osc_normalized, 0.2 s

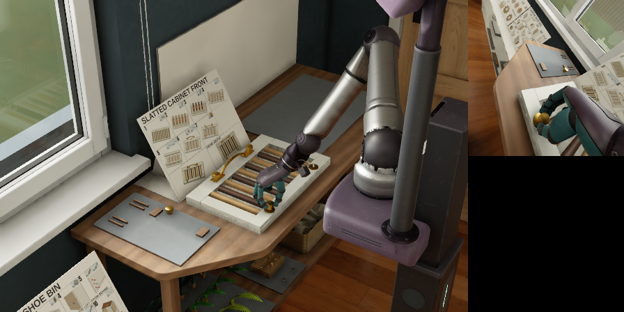R 420 -39 57, 0 1 -100, 76 65 0, 18, tips 14 27 124, 23 59 125, 6 61 125, -10 40 61, -21 40 55. Base. Camera -481 1453 1382, 47 -69 -55, -83 -56 -1

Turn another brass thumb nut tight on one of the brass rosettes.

[0.006, -0.002, 0.001, 0.006, 0.006, -0.671, 0.94, 0.000, 0.000, 0.000, 0.000, 0.000, 0.000, 0.000, 0.000, 0.000, 0.000, 0.000, 0.000, 0.000, 0.000, 0.000, 0.000, 0.000, 0.000]
